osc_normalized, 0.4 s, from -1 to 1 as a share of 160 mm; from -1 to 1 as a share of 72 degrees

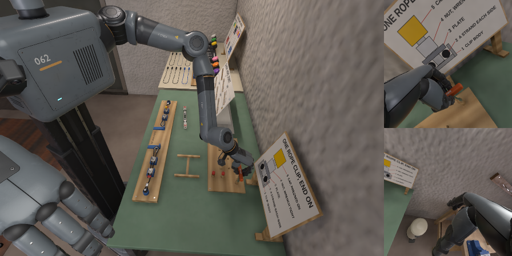R 477 -283 532, 0 0 -100, 100 0 0, 96, tips 17 -13 122, 29 106 123, 6 107 125, -18 107 121. L 645 220 100, 2 1 -100, -92 -40 -2, 9, tips 17 -33 123, 25 -59 124, 6 -59 124, -14 -42 56. Base. Camera 671 -299 794, -34 65 -68, 88 47 2

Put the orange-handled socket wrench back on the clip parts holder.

[0.000, 0.000, 0.000, 0.000, 0.000, 0.000, -1.00, 0.000, 0.000, 0.000, 0.000, 0.000, 0.000, 0.000, 0.000, 0.000, 0.000, 0.000, 0.000, 0.000, 0.000, 0.000, 0.000, 0.000, 0.000, 0.77, -0.012, 0.090, 0.026, 0.006, -0.056, 0.019, 0.000, -0.043, 0.014, 0.000, 0.000, 0.000, 0.000, 0.000, 0.000]
